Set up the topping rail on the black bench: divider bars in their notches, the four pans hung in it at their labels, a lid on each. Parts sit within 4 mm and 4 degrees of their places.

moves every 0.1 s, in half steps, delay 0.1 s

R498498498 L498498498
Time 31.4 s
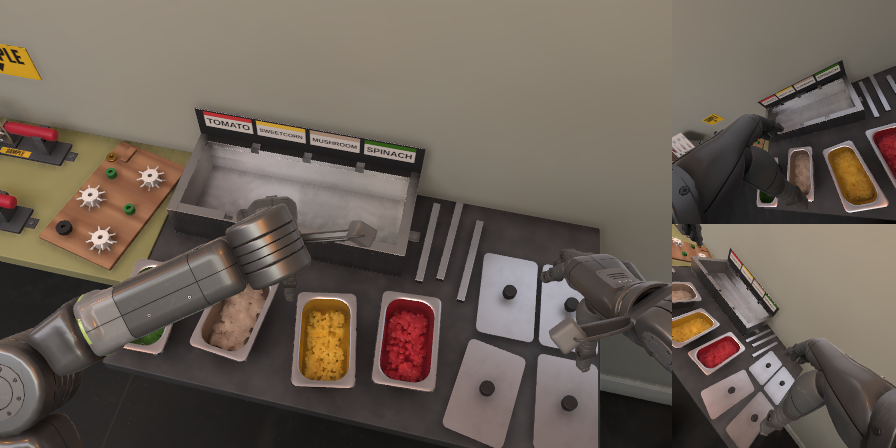C557 R568676328500600500487500599096t515488623i521606624m504606625r487607622l472604602e613669252 L480686356500600500513500401096t515512623i521394624m504394625r487393622l472396602e413663304

B502502498
B508508492
B517516485
B526524477
B534530471
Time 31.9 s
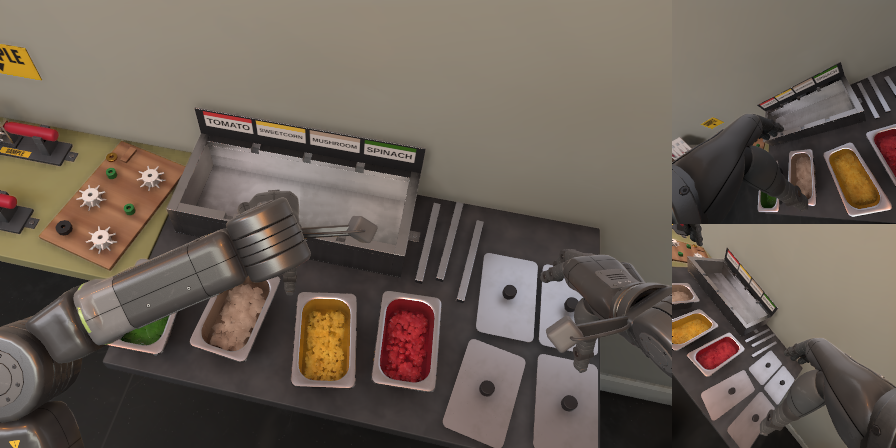C557 R567676328499600500490500600096t515488623i521606624m504606625r487607622l472604602e610669252 L480686360500600500510500400096t515512623i521394624m504394625r487393622l472396602e411663309

B540536465
B545540461
B548543458
B550544457
B549544457
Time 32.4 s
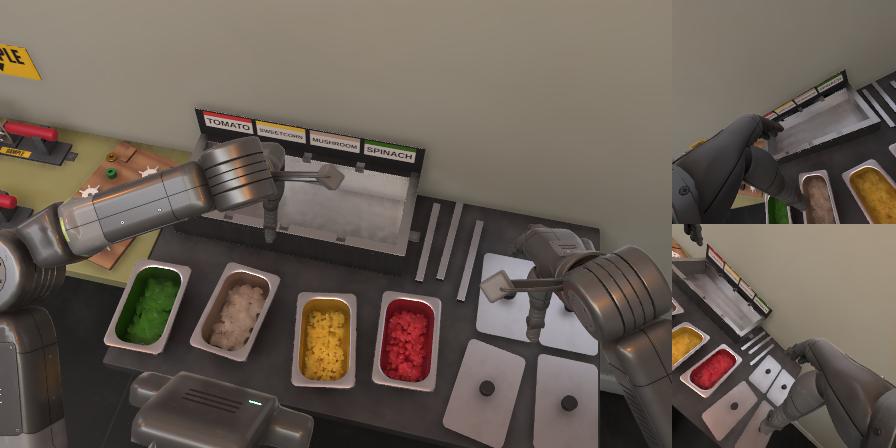C557 R555676340500600500506500600096t515488623i521606624m504606625r487607622l472604602e585669257 L474686384500600500494500400096t515512623i521394624m504394625r487393622l472396602e398663346

B548542458
R499498498 B544539461
B540536464
B534530470
B527524477
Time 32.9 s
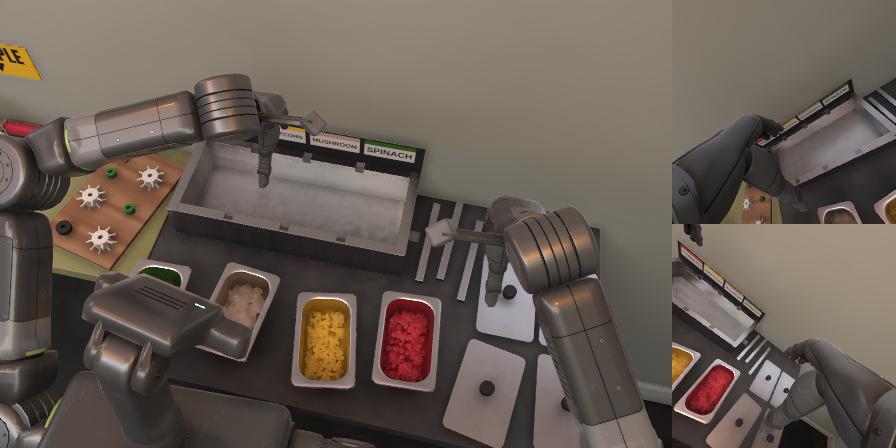C557 R547676351500600500520500598096t515488623i521606624m504606625r487607622l472604602e566670264 L473686406500600500480500402096t515512623i521394624m504394625r487393622l472396602e393663378

B519517484
B509509491
hold
hold
hold
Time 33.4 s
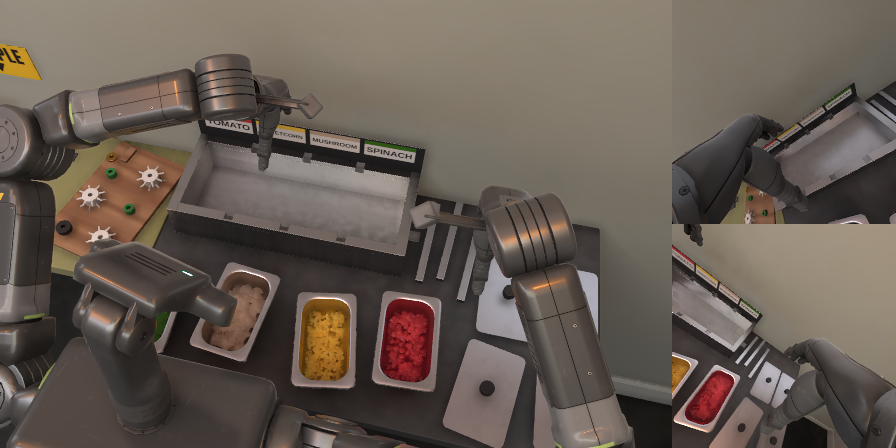C557 R546676353500600500523500597096t515488623i521606624m504606625r487607622l472604602e562670266 L474686410500600500477500403096t515512623i521394624m504394625r487393622l472396602e393663385

hold
hold
hold
hold
hold
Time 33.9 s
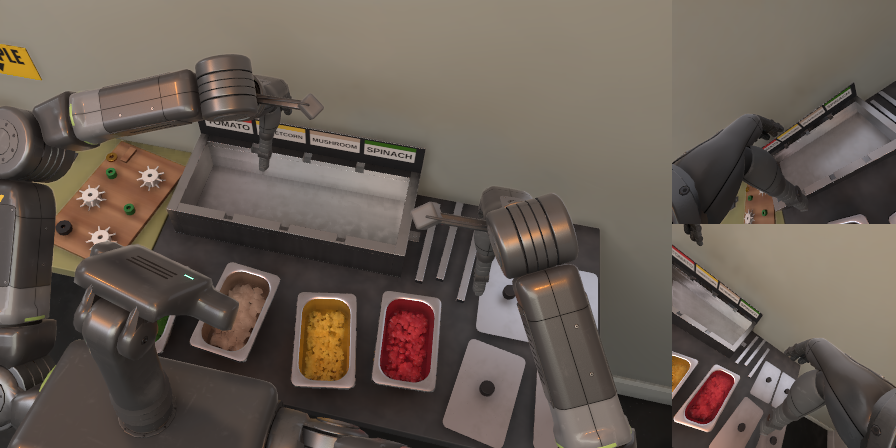C557 R546676353500600500523501597096t515488623i521606624m504606625r487607622l472604602e562669266 L474686411500600500477500403096t515512623i521394624m504394625r487393622l472396602e392663385

hold
Rr500499500
Ri501500500m501500500r500480501l501492504
Ri502500500m502500500r501448487l503463506
Rr502437457l507439486
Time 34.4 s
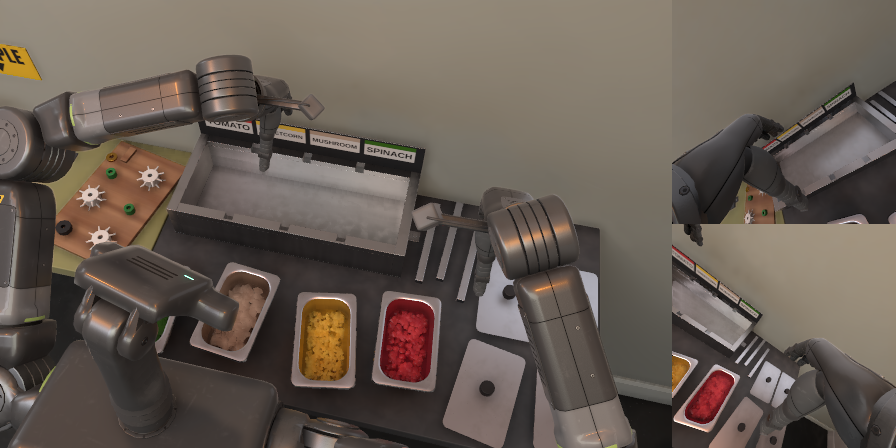C557 R546676353500600500523500597096t515488623i522605624m504606625r487595623l472600605e562669266 L474686410500600500477500403096t515512623i521394624m504394625r487393622l472396602e392663385

Ri502500500r502456447l507444457
Rr502484459l505472452
Rr501498486l501496470
Rr500500498l500501493
Rt500502501i500494501m500497500r500500497l500500498 L495498498
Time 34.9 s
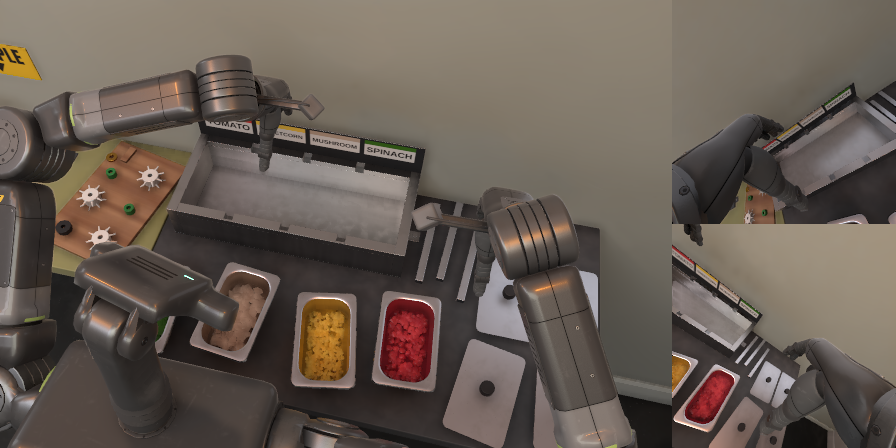C557 R546676353500600500523500597096t515488623i524605624m506606625r490540570l479539561e562669266 L474686410500600500477500403096t515512623i521394624m504394625r487393622l472396602e392663385

Rt500508501i500489501m500492500 L481500499502500499500
Rt500511501i500486501m500488500 L462500497504500498500
Rt500512501i500488500m500488500 L436502498506500499500
Rt500512500i500489500m500488500 L412504497508500498500
Rt500512500i500489500m500488500 L396506497510500497500
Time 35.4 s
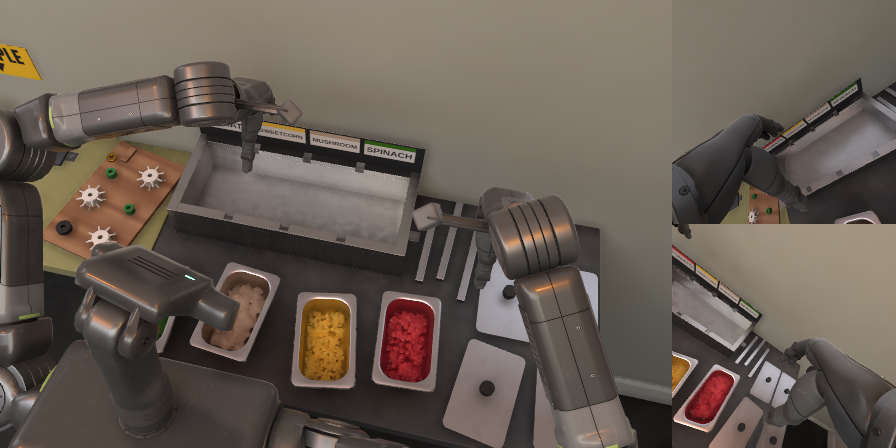C557 R546676353500600500523500597076t515500624i524589626m506593625r490540566l479539560e562669266 L465687410500600503477503403096t515512623i521394624m504394625r487393622l472396602e385664386

Rt500512500i500489500m501488500 L389506496510500497500e391516490
Rt500512500i500489500m501488500 L389506496510500497500
Rt500511500i500488500m500488500 L391506495511500499500
Rt500510500i500488500m500488500 L389506496511500499500
Rt500510500i500494500m500489500 L389506496511500499500
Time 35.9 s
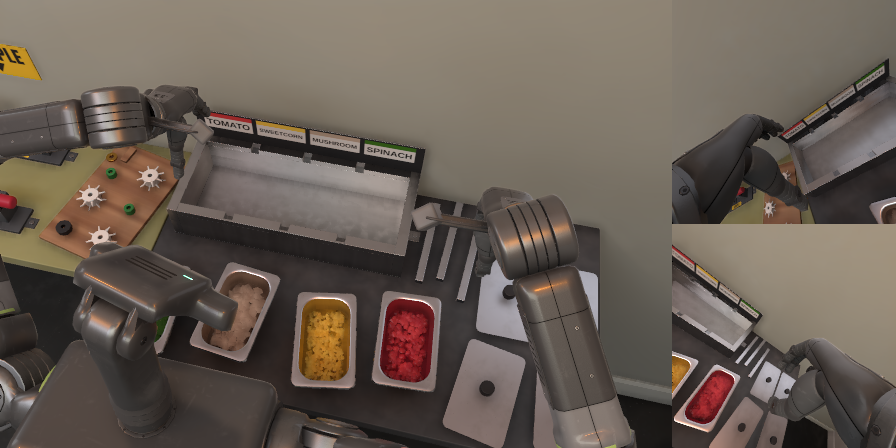C557 R546676353500600500523500597037t515519624i524570626m506573625r490540566l479539560e562670266 L435689410503599514477514404096t515512623i521394624m504394625r487393622l472396602e353671383

Rt500509500i500496500m500495500 L387506497510500497500e395542456
Rt500503500m500497500 L389508496510500497500e397544446
L393506496510500497500
Rt500505499i499496499m500496499r500501499l500501499 L402506495511500499500
Rt500502500i500500499m500499500 L426504497
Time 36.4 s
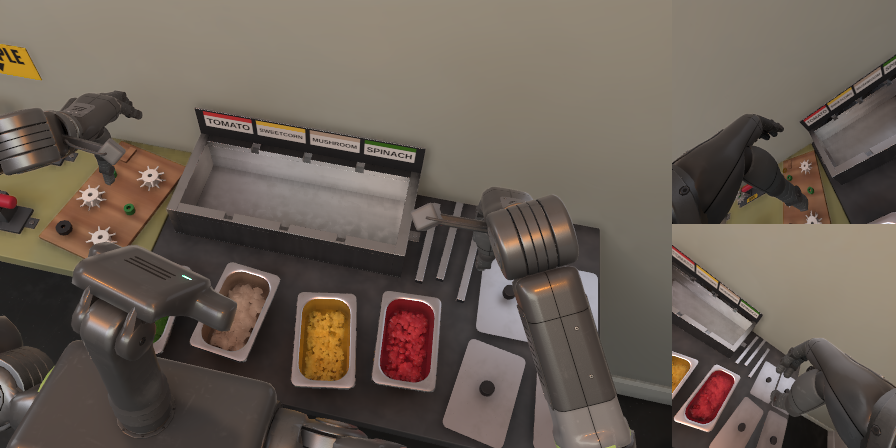C557 R546676352500600500523500597025t515526624i524565626m506566625r490540566l479539560e562670266 L408691409506597523478524406096t515512623i521394624m504394625r487393622l472396602e328683370

L450502500504500500500
Ri500502500 L476500502
Rr500500501
hold
hold
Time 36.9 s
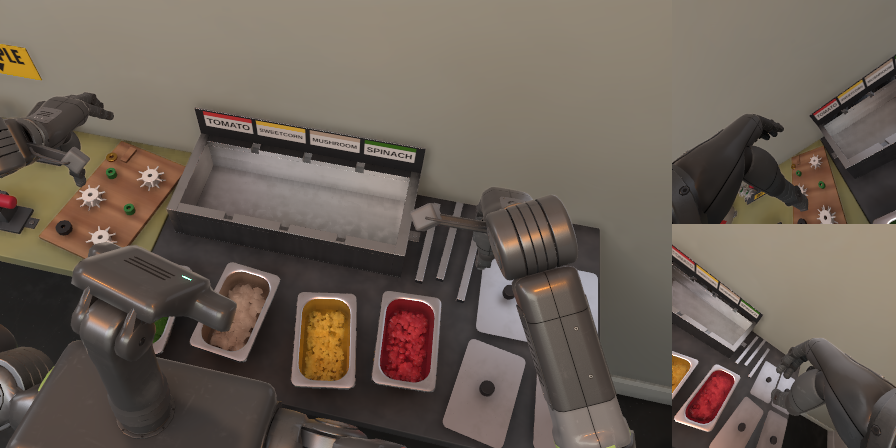C557 R546676352500600500523500597023t515527625i523566625m506566625r490541566l478540559e562669266 L402691410506597525478526406096t515512623i521394624m504394625r487393622l472396602e323687365

hold
hold
R497498499
L499498498
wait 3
R501498502
R503498505503502501500
R511498512506506503500
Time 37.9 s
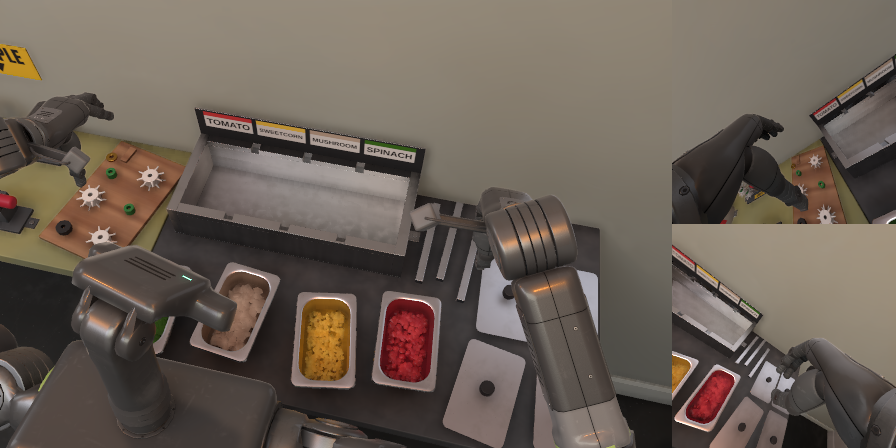C557 R546676352500600500523500597023t515527625i523566625m506566625r490541566l478540559e562669266 L402691409506597525478526406096t515512623i521394624m504394625r487393622l472396602e323687365

R520500521512508505500
R529502530516512509500e509518500
R539502538522516511500e511522499
R547502545527518513500e513526500
R553504553530520514500e519534501
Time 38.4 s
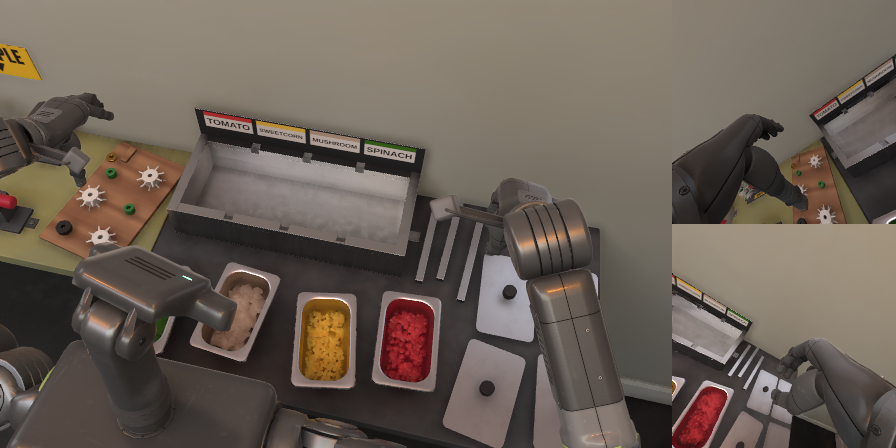C557 R553676360493599514533489594023t515527625i523566625m506566625r490541566l478540559e564674266 L402691409506597525478526406096t515512623i521394624m504394625r487393622l472396602e323687365

R561508558534522516500e521540505
R568510563538524516500e522546507
R572510566541524517500e523550508
R573512570543522518500e524558510
R572516571546520518500e522560516
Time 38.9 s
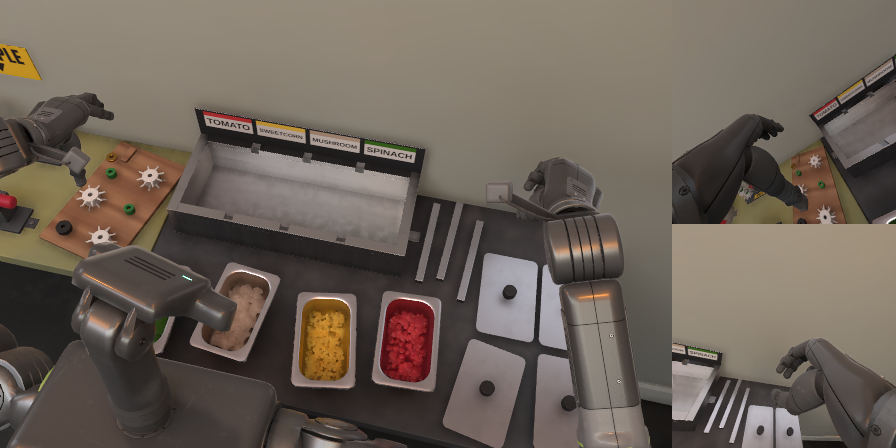C557 R567678375486590542551470581023t515527625i523566625m506566625r490541566l478540559e568683268 L402691409506597525478526406096t515512623i521394624m504394625r487393622l472396602e323687365

R565522572546516518500e521564518
R555526573548510517500e520568521
R541530573548504517500e519568526
R523532572549498515500
R505528568550492512500
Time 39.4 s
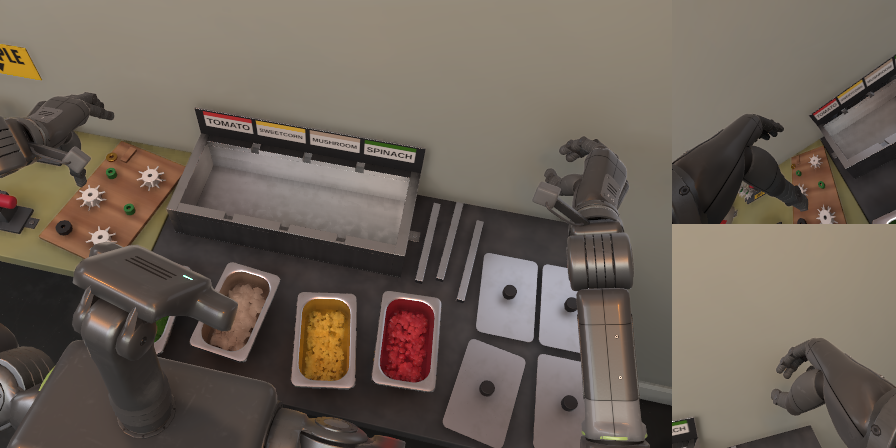C557 R583684397478560577566451556023t515527625i523566625m506566625r490541566l478540559e574702275 L402691409506597525478526406096t515512623i521394624m504394625r487393622l472396602e323687365

R487516561549486503500
R475496547548480492500e507550539
R464474535550476478500e505540538 L497498499
R450456520550472466500e503528539
R438458511544468456500e502524538
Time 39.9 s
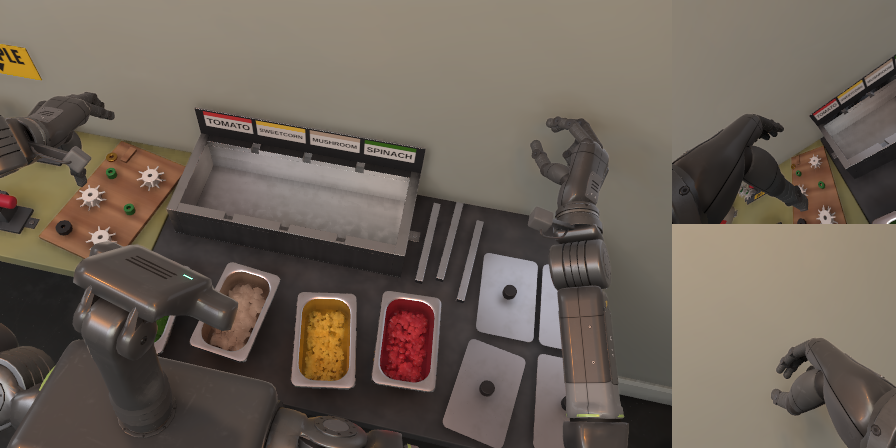C557 R579684409467528590558430542023t515527625i523566625m506566625r490541566l478540559e576712282 L402691410506597525478526406096t515512623i521394624m504394625r487393622l472396602e323687365

R426468501540464447500
R412488497530460441500
R408508493522456439500
R407530491512454437500
R414552487503456437500e500490538
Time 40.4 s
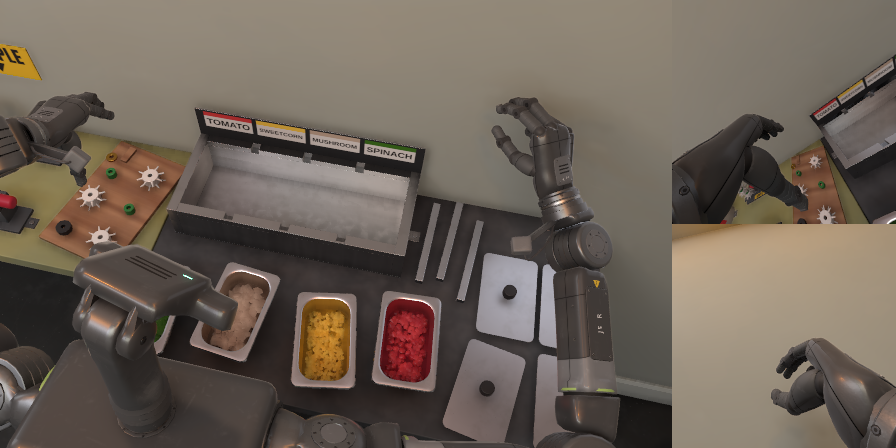C557 R559679410448520583507404527023t515527625i523566625m506566625r490541566l478540559e576716292 L402691410506597525478526406096t515512623i521394624m504394625r487393622l472396602e323687365

R426568485494456438500e499482537
R442580481487458437500e498480535
R458586477478462437500e497480538
R477590474471466438500e496478531
R496584471468472440500e496474531
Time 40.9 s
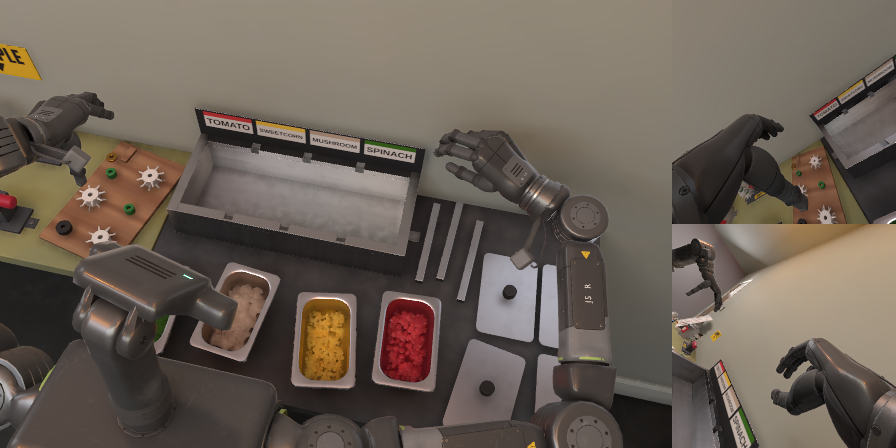C557 R542701405443561555442422525023t515527625i523566625m506566625r490541566l478540559e576711303 L402691410506597525478526406096t515512623i521394624m504394625r487393622l472396602e323687365

R513578468468478444500e497472529
R527568465465482448500e496474522
R536556465466486453500e495476521
R539544468467490456500e495476521
R542532468469494460500e495476516
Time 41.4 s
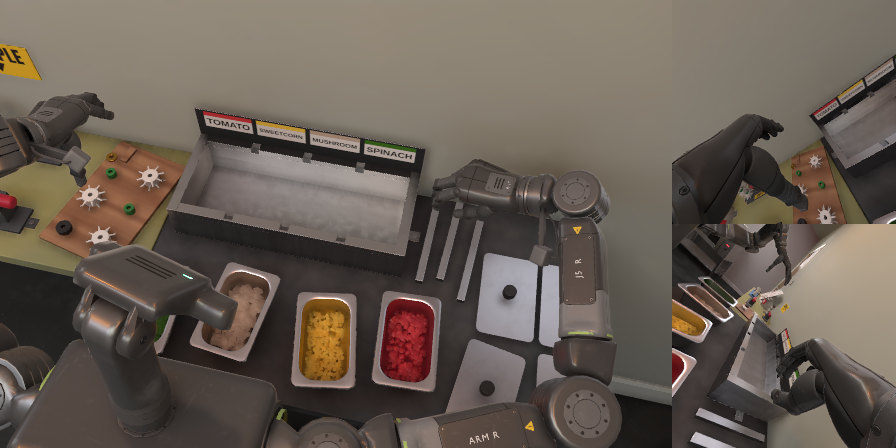C557 R547719397468591527413460529023t515527625i523566625m506566625r490541566l478540559e575706307 L402691410506597525478526406096t515512623i521394624m504394625r487393622l472396602e323687365

R540522469472498465500e496480514
R535514472476500472500e496482509
R531510477482500478500
R522504482486500482500
R516502487489500488500
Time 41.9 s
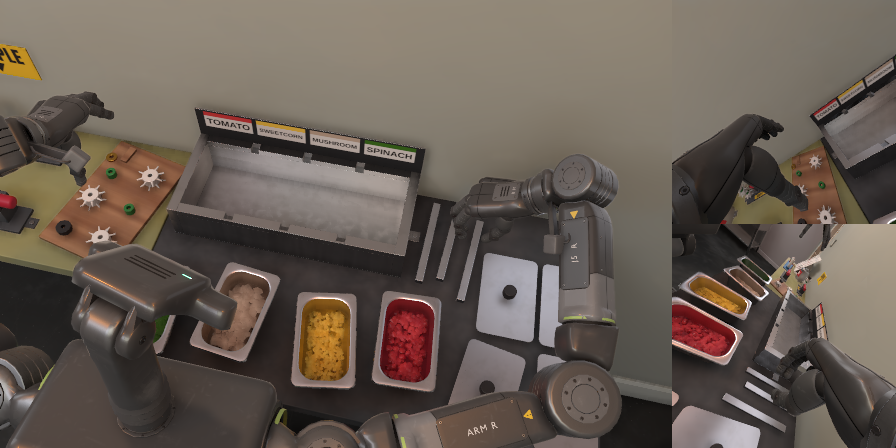C557 R559726388496600504405495532023t515527625i523566625m506566625r490541566l478540559e574701310 L402691409506597525478526406096t515512623i521394624m504394625r487393622l472396602e323687365

R506498494494500494500
R501498497
hold
hold
hold
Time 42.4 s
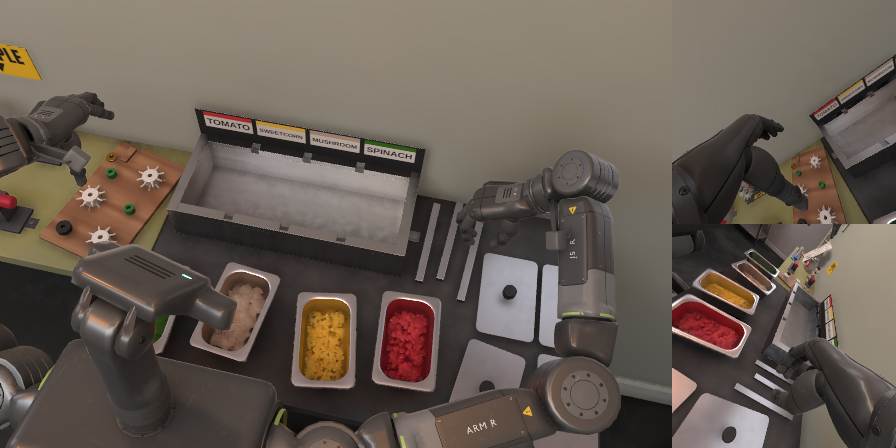C557 R561727387500600500405500532023t515527625i523566625m506566625r490541566l478540559e574700311 L402691410506597525478526406096t515512623i521394624m504394625r487393622l472396602e323687365

R500510504
R501526511
R502548521
R503564528
R505580534
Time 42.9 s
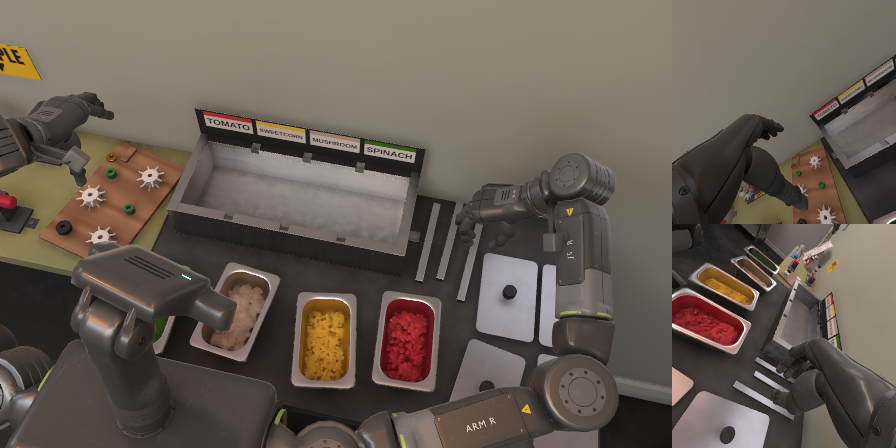C557 R561734390500600500405500532023t515527625i523566625m506566625r490541566l478540559e573703314 L402691410506597525478526406096t515512623i521394624m504394625r487393622l472396602e323687365

R506586537
R506584537
R506574533
R504556525
R502538517
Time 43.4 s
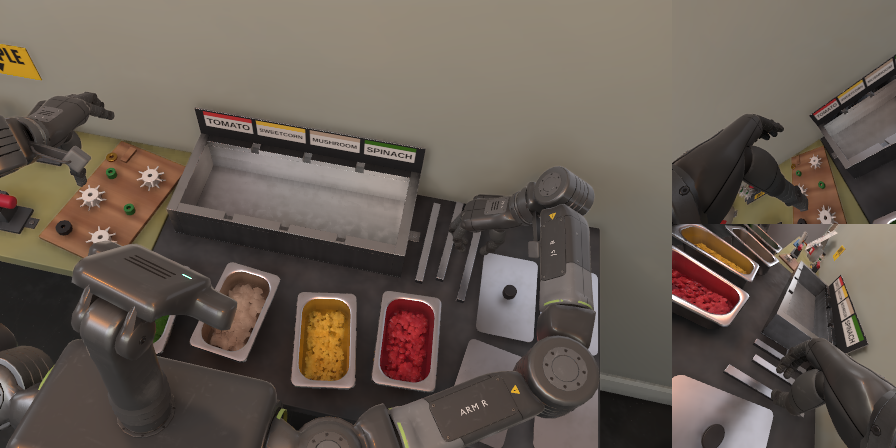C557 R563754400499600499405500532023t515527625i523566625m506566625r490541566l478540559e571709322 L402691410506597525478526406096t515512623i521394624m504394625r487393622l472396602e323687365

R499516507
R500504500
hold
hold
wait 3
R499496498
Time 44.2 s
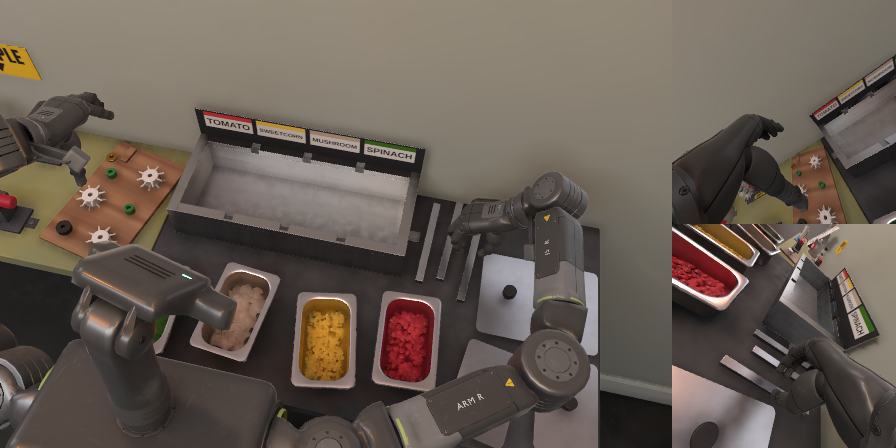C557 R564758401500600500405500532023t515527625i523566625m506566625r490541566l478540559e570710323 L402691410506597525478526406096t515512623i521394624m504394625r487393622l472396602e323687365

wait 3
R499510498
R499524498501500497500
R499532498
R499526498e501502497
R499520498
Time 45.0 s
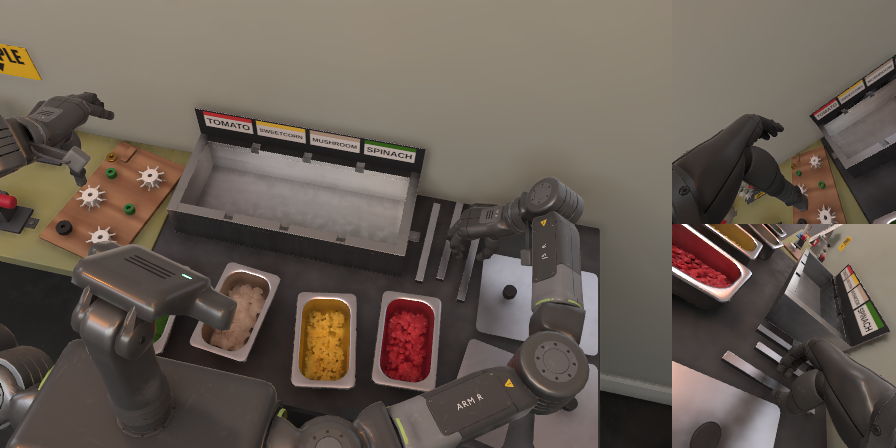C557 R564764401501600500405501532023t515527625i523566625m506566625r490541566l478540559e571712322 L402691410506597525478526406096t515512623i521394624m504394625r487393622l472396602e323687365

R499512498
R499506498
hold
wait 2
Rt500506500i500497501m500495500
hold
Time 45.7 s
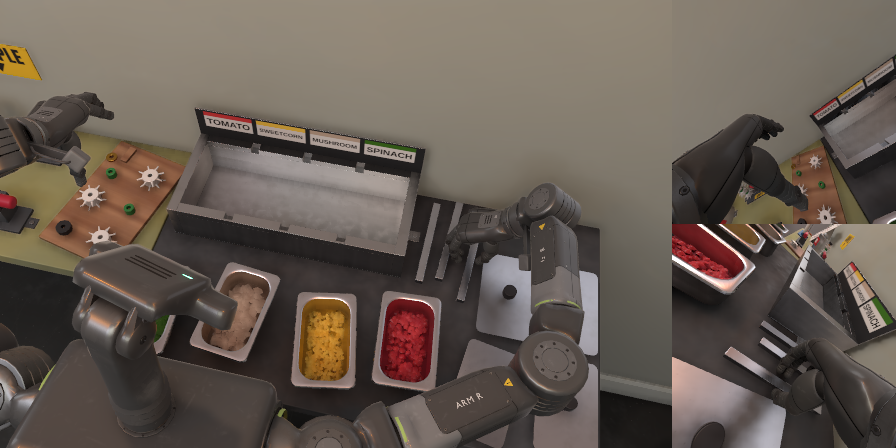C557 R564766401501600500405501532023t515528625i523566625m506566625r490541566l478540559e571712322 L402691410506597525478526406096t515512623i521394624m504394625r487393622l472396602e323687365

Ri500496500m500495500
Rt500506500i500493500m500494500
Rt500503500
Rt500500499i500494500m500500499
Rt500507498i500497499m500497498
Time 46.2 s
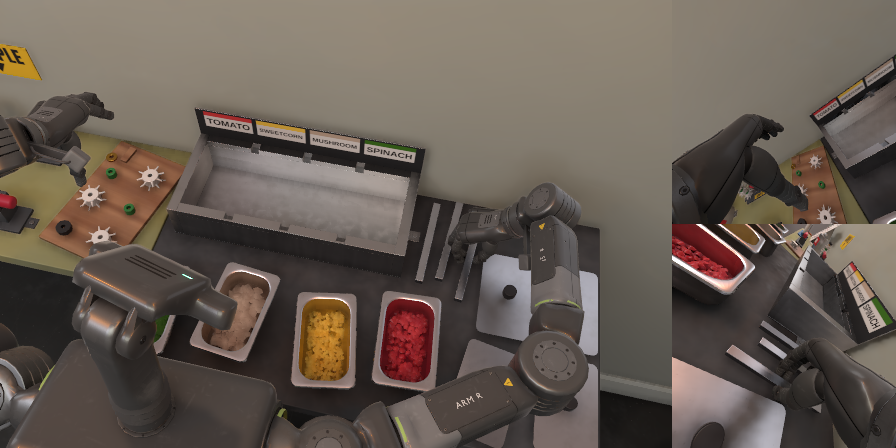C557 R564766401501600500405501532012t515532625i524560626m507559626r490541566l478540559e571712322 L402691410506597525478526406096t515512623i521394624m504394625r487393622l472396602e323687365

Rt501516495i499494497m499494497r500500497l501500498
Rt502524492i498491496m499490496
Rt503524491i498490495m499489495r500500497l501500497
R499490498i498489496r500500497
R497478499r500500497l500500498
